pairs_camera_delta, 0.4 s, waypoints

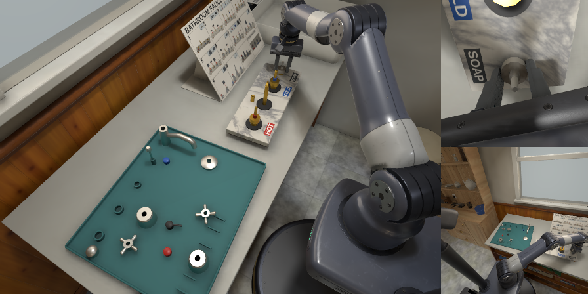R 242 -311 1072, 1 58 81, -98 -17 13, 33. Base. Camera 749, -2 -59 -81

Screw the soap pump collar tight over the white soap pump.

position x=+0 y=+1 z=+0 rotation rx=+0.2 ry=+32.4 rz=+44.6 grip=-33 | base forward=+0 left=+0 turn_left=+0.0
